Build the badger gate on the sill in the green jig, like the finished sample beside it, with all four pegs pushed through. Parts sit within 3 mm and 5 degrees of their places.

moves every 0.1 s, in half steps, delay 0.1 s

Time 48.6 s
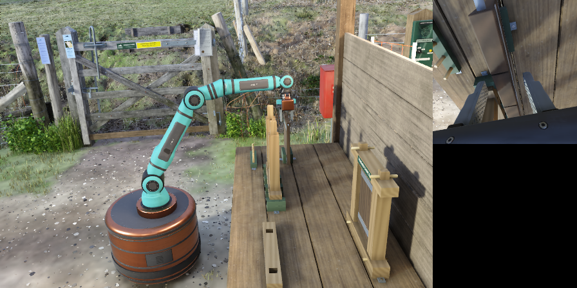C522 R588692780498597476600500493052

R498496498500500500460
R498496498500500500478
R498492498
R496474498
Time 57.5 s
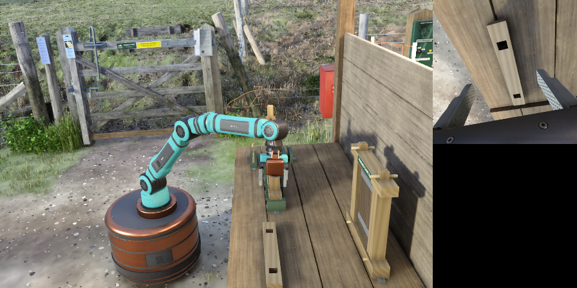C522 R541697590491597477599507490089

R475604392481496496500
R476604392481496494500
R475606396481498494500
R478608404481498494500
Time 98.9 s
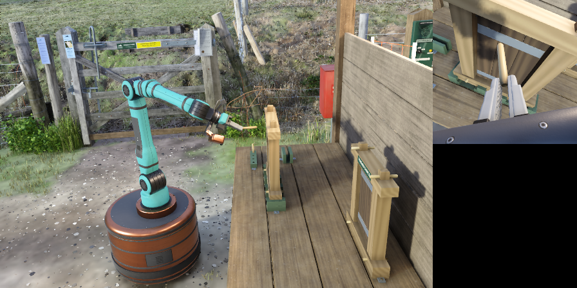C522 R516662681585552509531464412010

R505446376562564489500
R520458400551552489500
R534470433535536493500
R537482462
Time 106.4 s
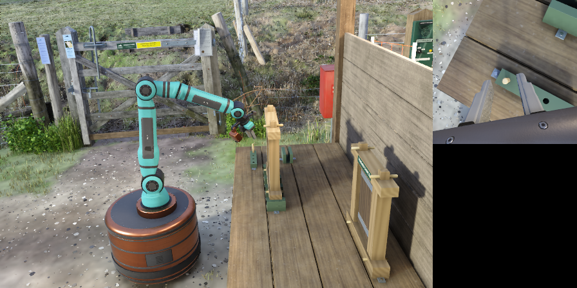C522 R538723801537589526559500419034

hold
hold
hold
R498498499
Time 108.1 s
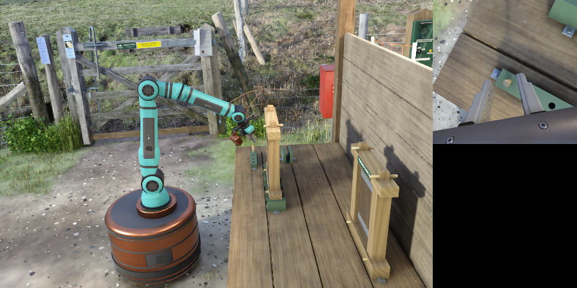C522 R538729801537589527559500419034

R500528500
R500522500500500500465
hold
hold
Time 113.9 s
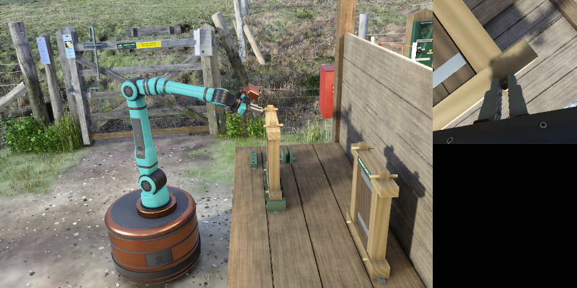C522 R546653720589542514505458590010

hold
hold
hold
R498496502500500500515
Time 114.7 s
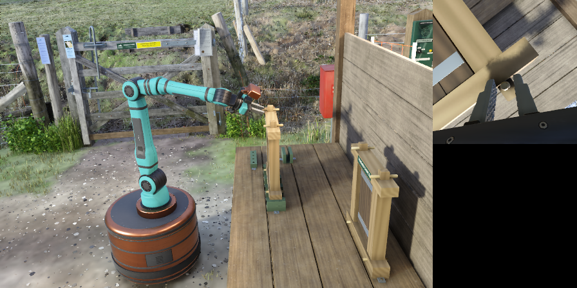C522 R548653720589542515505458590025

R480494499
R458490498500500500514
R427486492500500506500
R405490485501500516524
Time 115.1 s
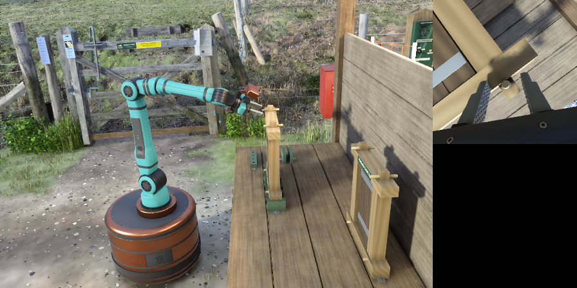C522 R544653720589542515505458590045

R386498475502498532500
R377508464503498544512
R378512460504500552500
R389514461503502552500
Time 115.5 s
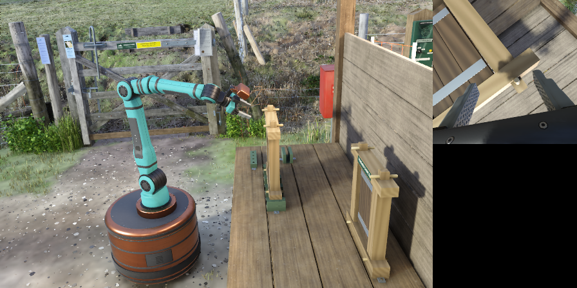C522 R528653716582556516511458590079

R411510468502502544500
R435506477502502534500
R460502486500502522500
hold
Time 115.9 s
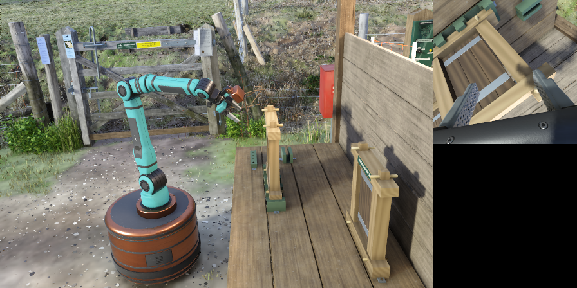C522 R514654711567572516521460589079

R489500498
hold
hold
hold
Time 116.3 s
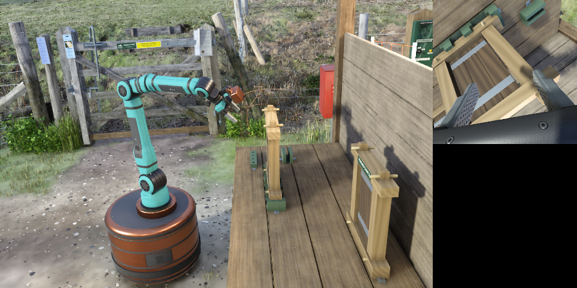C522 R513655710565575516523461589079

hold
hold
hold
hold
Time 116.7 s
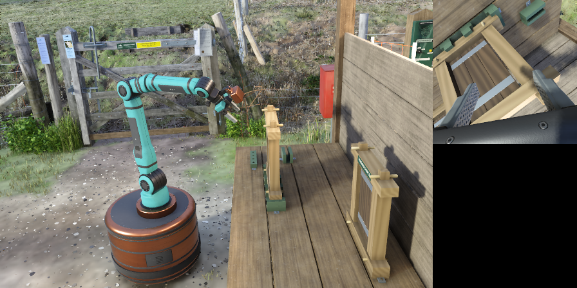C522 R513655710565575516523461589079

hold
hold
hold
hold
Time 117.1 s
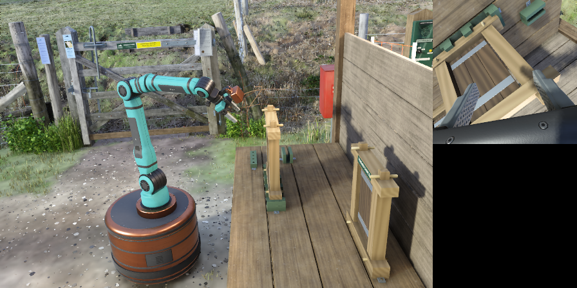C522 R513655710565575516523461589079

done
